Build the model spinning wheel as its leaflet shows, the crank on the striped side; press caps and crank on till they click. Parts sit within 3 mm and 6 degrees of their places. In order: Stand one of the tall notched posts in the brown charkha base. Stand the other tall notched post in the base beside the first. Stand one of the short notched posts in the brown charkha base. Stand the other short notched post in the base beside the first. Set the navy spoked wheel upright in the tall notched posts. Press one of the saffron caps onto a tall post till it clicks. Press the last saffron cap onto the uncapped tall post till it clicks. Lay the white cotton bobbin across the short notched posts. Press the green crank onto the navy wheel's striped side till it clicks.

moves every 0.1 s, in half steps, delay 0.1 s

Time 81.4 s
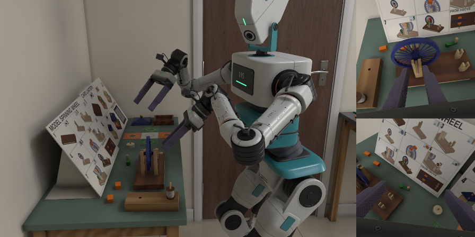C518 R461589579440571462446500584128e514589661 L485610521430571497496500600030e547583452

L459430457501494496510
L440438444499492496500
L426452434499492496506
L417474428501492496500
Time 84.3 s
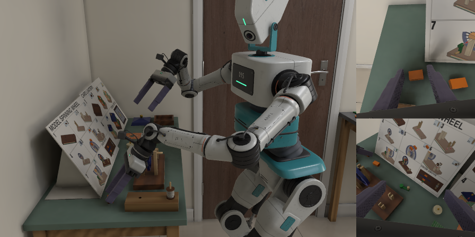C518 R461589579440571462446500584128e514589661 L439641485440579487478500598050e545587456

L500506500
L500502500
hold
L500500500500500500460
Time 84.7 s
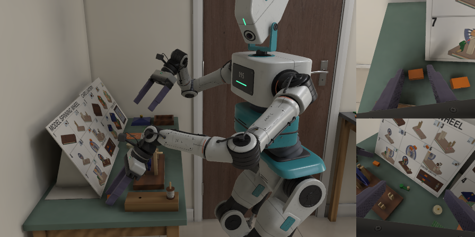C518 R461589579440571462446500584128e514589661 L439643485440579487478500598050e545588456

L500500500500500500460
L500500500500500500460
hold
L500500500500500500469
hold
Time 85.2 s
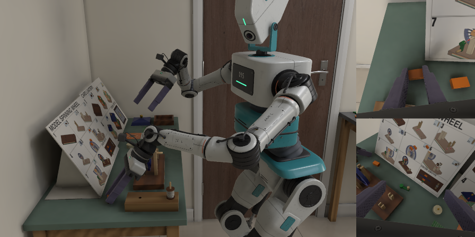C518 R461589579440571462446500584128e514589661 L439643485440579487478500598030e545588456

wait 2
L500490500
L498480500
L496462501
L495442505500502500500
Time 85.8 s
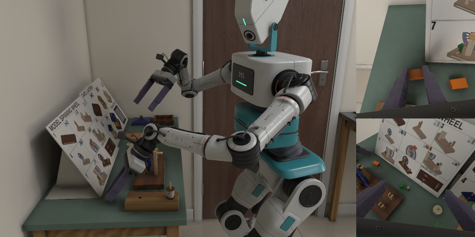C518 R461589579440571462446500584128e514589661 L439640485440579487478500598030e545587456

L495422511500504498500
L499408514500504498500
L511404523500504500500
L526404529500506500500
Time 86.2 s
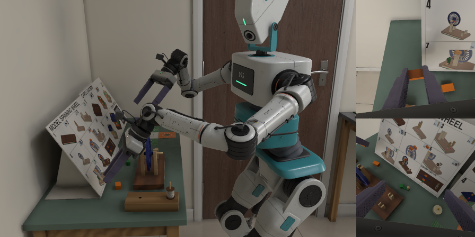C518 R461589579440571462446500584128e514589661 L439622488440579489481500598030e542580455

L543410535500506500500
L558420541500506500500
L571434546500506498500
L578448550500506498500
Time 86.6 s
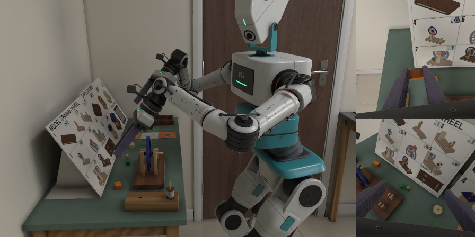C518 R461589579440571462446500584128e514589661 L451601497439578492486500599030e542572452

L584462554500506498500
L586476559500506498500
L581498563500506498500
L568518564500508498500
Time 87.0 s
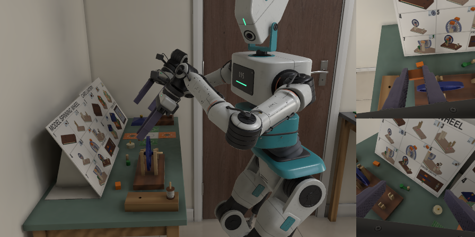C518 R461589579440571462446500584128e514589661 L468595508438578494490500600030e543571451

L550540558500508498500
L529554548500506498500
L510554535500504500500
L497546522500504500500
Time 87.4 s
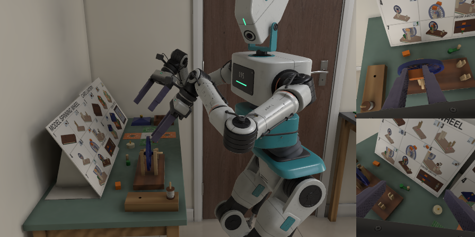C518 R461589579440571462446500584128e514589661 L477604520438579497495500600030e541575454

L493532511
L495518503
L496508499
hold
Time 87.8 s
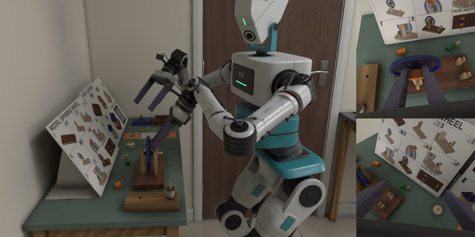C518 R461589579440571462446500584128e514589661 L476610522438579498497500600030e541578455

hold
hold
L502504500
L502508500
L502510500
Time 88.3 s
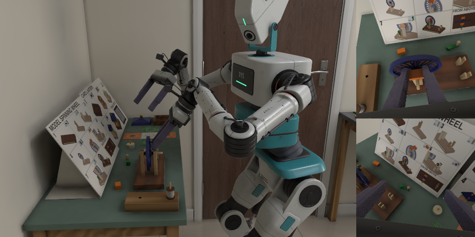C518 R461589579440571462446500584128e514589661 L476611522438579498497500600030e542579455

L502512500
L500514500
L500514500
L502520500
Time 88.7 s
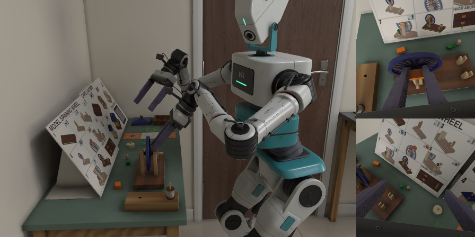C518 R461588579440571462446500584128e514589661 L476613522438578498497500600030e542580455

L502528500
L502532500
L504534499
hold
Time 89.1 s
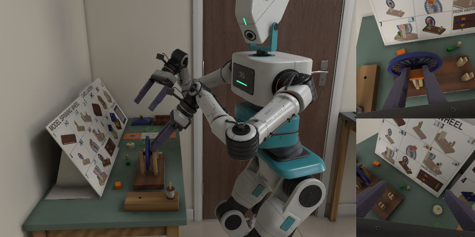C518 R461588579440570462446500584128e514589661 L475613522435576498497500600030e543580454

L506530500
L506520500
L506512500e496506507
L502504499
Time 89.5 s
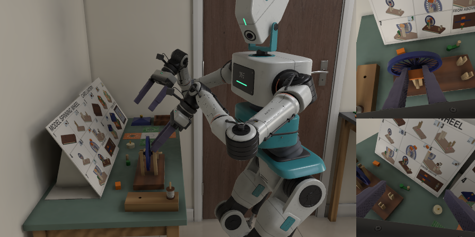C518 R461589579440571462446500584128e514589662 L476613522436577498497500600030e543580454

L502500499
hold
L500500500
hold
hold
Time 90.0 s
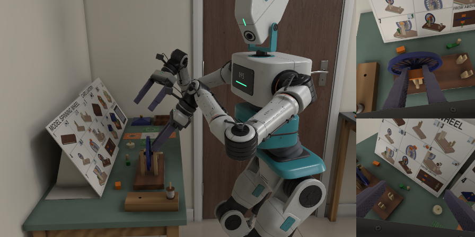C518 R461589579440571462446500584128e514589661 L476613522438579498497500600030e542581455

L498502500499498496500
L498506500500500494500
L498512500500500494500
L500520498
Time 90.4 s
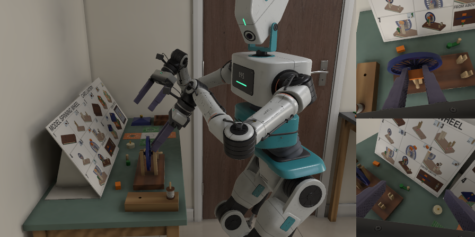C518 R461588579440571462446500584128e514589661 L475613522440580498497500600030e542580456

L502528499499500496500
L502534499
L504538499
L507538498
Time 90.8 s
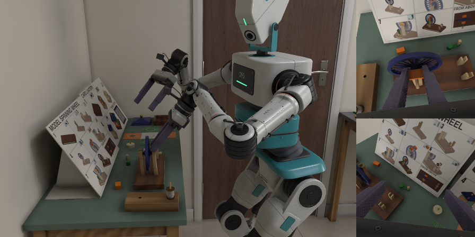C518 R461588579440570462446500584128e514589661 L475613522438579498496500600030e542581456

L507536498
L507530498
L504520499
L504510499
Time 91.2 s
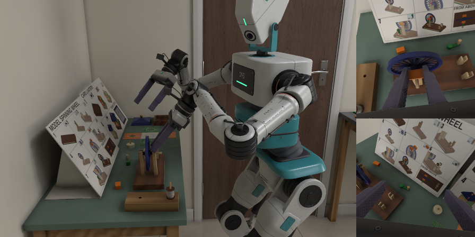C518 R461588579440571462446500584128e514589661 L475613522439579498497500600030e542581456

L502502499
L500498498
L500496498
hold
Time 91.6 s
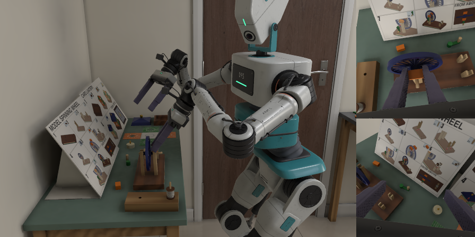C518 R461589579440571462446500584128e514589661 L476613522442581498496500600030e541580456

hold
hold
L500504500501500496500
L500508502502500492500
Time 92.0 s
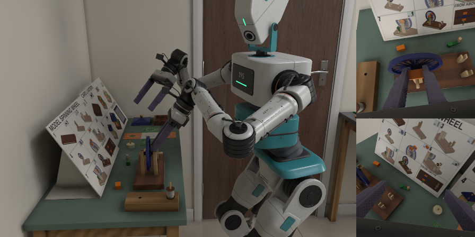C518 R461588579440571462446500584128e514589661 L476613522442582498497500600030e541580456

L500512502502500492500
L500516500
L500522500500502498500
L500528500
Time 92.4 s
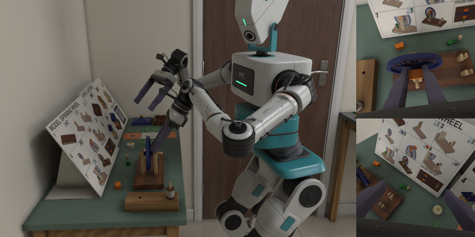C518 R461588579440571462446500584128e514589661 L475614522445583499497499600030e541580457

L502534499499500496500
L504538499
L504540499
hold
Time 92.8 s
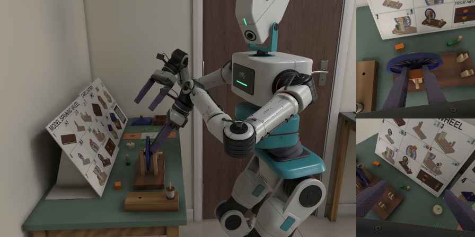C518 R461588579440570462446500584128e514589661 L475614522443582498497500600030e541580456

L502534499
L502526499
L502514499
L502504500
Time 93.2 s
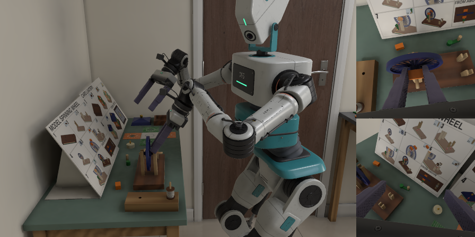C518 R461589579440571462446500584128e514589661 L475614522445583499497500600030e541580456

L500496500
L500492500
L500492500
L500496500
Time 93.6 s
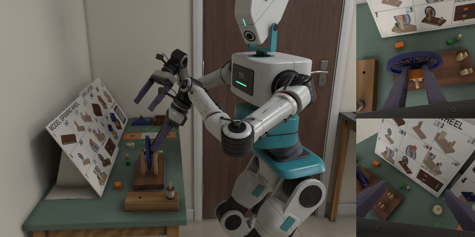C518 R461589579440571462446500584128e514589661 L476613522447585499497500600030e540579457

hold
hold
L500502500
L498506500
hold
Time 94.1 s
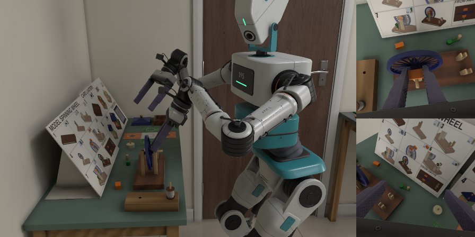C518 R461588579440571462446500584128e514589661 L476613522447585499497500600030e540579457

hold
hold
L500500500500500502515
hold
hold
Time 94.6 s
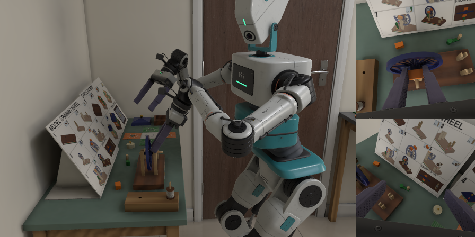C518 R461589579440571462446500584128e514589661 L476614522447585499497500600030e540579457

hold
hold
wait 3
L502496500
L506492500
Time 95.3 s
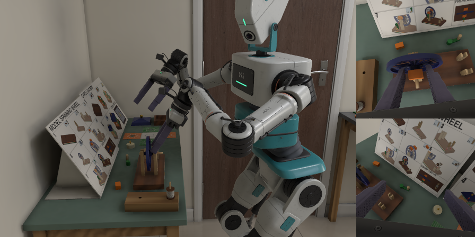C518 R461589579440571462446500584128e514589661 L476614522446584499497500600045e540579457

L510484500
L515476499
L522464495
L526454488
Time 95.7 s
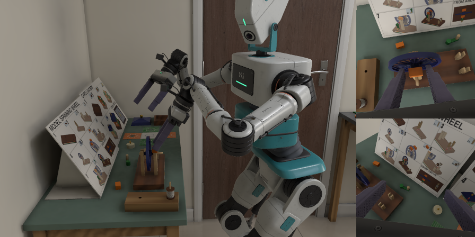C518 R461589579440571462446500584128e514589661 L478610522446584499497500600045e540578456

L525450483
L521454481e507456479
L515464481e510458478
L510474484
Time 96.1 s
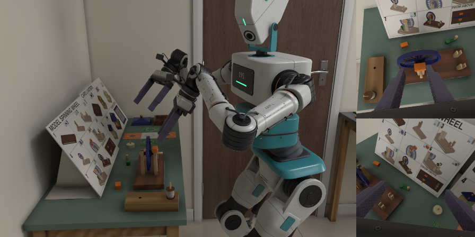C518 R461588579440571462446500584128e514589661 L483599518446584498497500600045e542569452

L504486491
hold
hold
hold
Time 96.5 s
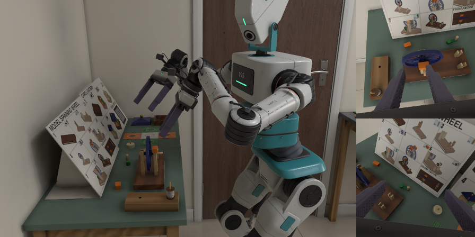C518 R461589579440571462446500584128e514589661 L484596516446584499497500600045e542568451

B502500495
B507500483
B512500470
R498502501 L498502501 B513500467
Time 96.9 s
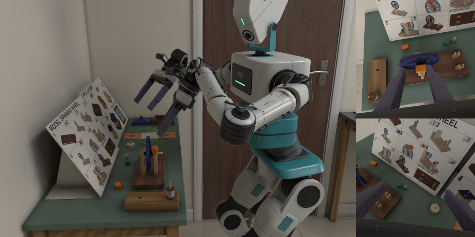C518 R460588583439571464449500586128e515589663 L481596520446584500500500600045e539568452

B509500478
hold
hold
hold
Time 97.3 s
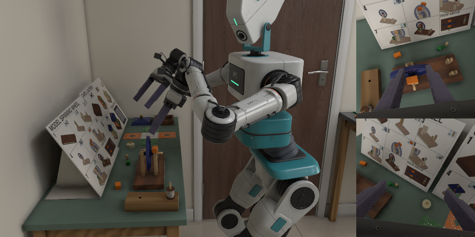C518 R457589590437571467454500589128e518589668 L475597526446584503506500600045e527568455

L500500500
hold
hold
L489498495501498496500
L474498489500496492503
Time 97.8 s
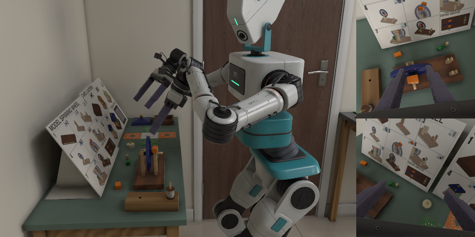C518 R458589590437571467454500589128e518589667 L476597525446584503506500600045e528568455

L457504481502494484500
L443514473501490478504
L434532467502486474500
L431550464503486472500
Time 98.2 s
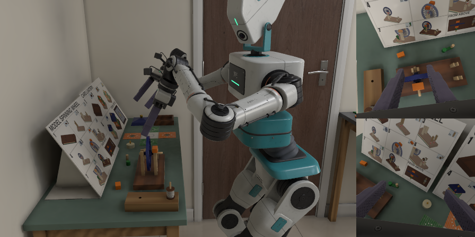C518 R458589590437571468454500589128e518589667 L467598521456590501500499600049e526566458

L435570463503486470500
L443584465501486471500
L450594469500486473500
L457596473502486476500
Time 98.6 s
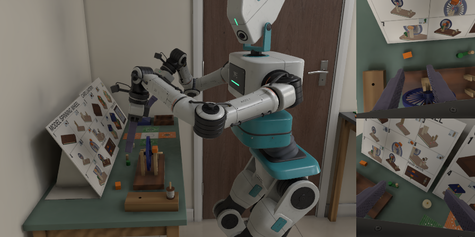C518 R457589590437571468454500589128e518589667 L453612513478598500489498599049e521568466

L465590477501488480500
L472576481500490484500
L481556487501494488500
L487536493500496492500
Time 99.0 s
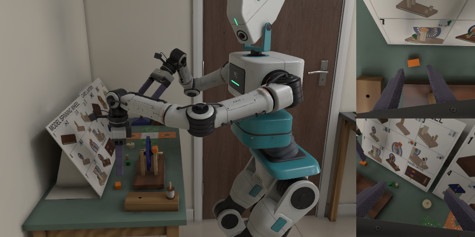C518 R457589590437571468454500589128e518589667 L444632508498600500479499598049e515571481

L495518497
hold
hold
hold
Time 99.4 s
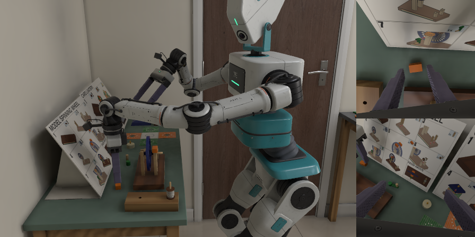C518 R457589590437571467454500589128e518589667 L443636507500600500478500598049e514571483

L500508500
L500516500
L500524500
L500528502
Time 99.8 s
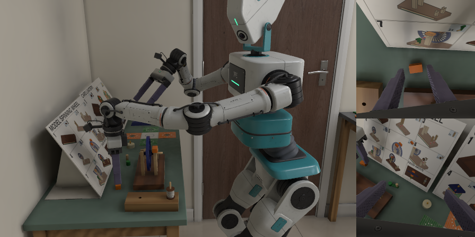C518 R457589590437571467454500589128e518589667 L443637507500600500478500598049e514572483

L501528502
L500524500
L500516500
L500510500
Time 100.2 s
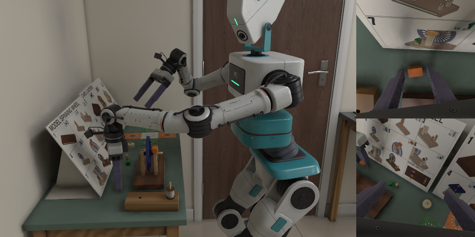C518 R457589590437571467454500589128e518589667 L443643507500600500478500598049e515575484

hold
hold
L500500500500500500460
L500500500500500500460
L500500500500500500460
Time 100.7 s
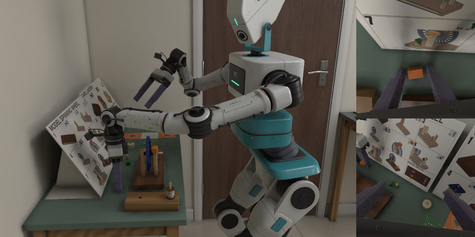C518 R457589590437571467454500589128e518589667 L443645507500600500478500598049e515576484

L500500500500500500460
L500500500500500500470
hold
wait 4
L500490500
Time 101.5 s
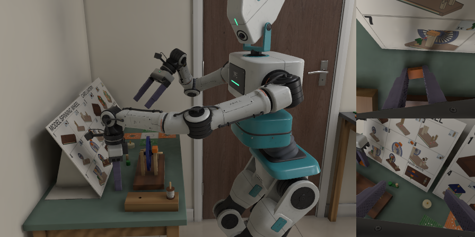C518 R457589590437571467454500589128e518589667 L443645507500600500478500598030e515576484

L502478500
L507460506500502500500
L514444510500504500500
L525424516500506500500
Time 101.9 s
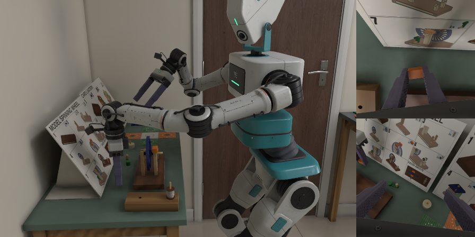C518 R457589590437571467454500589128e518589667 L445636509499600500479500598030e515573481

L534410523500510498500
L544406531500512498500e501466478
L552410538500512498500e501464480
L555428536500514498500e503466480
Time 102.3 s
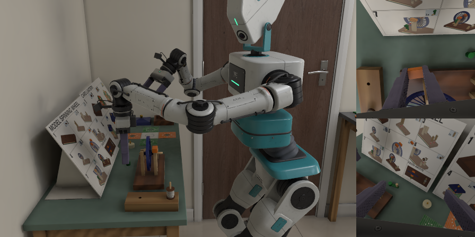C518 R457589590437571467454500589128e518589668 L453619514499600500486500599030e516569477

L553452534500514498500e503462480
L545480528501510496500e507468479
L534498519501508496500e506480485
L520508511e505486489
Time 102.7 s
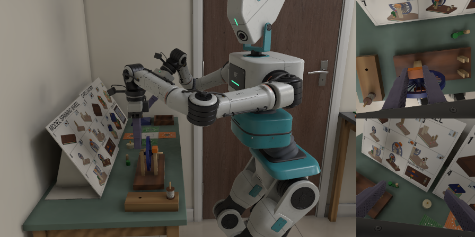C518 R457589590437571467454500589128e518589667 L463610520499600500495500600030e517561472

L509512504e504490491
L504508501e500500498
Le500504500
hold
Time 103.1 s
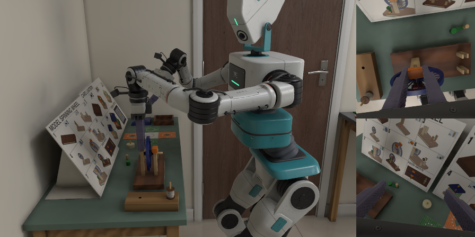C518 R457589590437571467454500589128e518589667 L465612521500600500496500600030e518559470

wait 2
L500504500
L500508498
L500512498
L500514500
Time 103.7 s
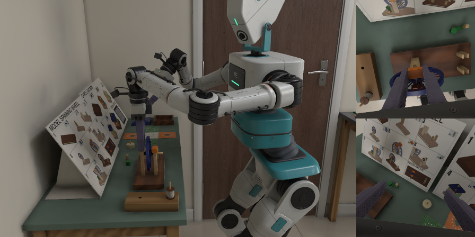C518 R457589590437571467454500589128e518589667 L465613521500600500496500600030e518560470

L500514500
L500514500
L500516500500500502500
L500520500
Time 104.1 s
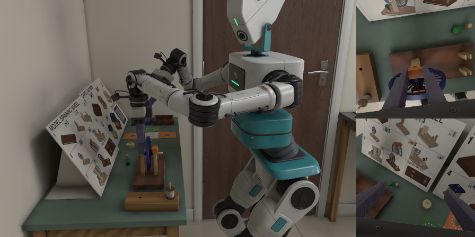C518 R458589590437571467454500589128e518589667 L465615521500600500496500600030e518562470

L500524498
L502526499
hold
L500522498
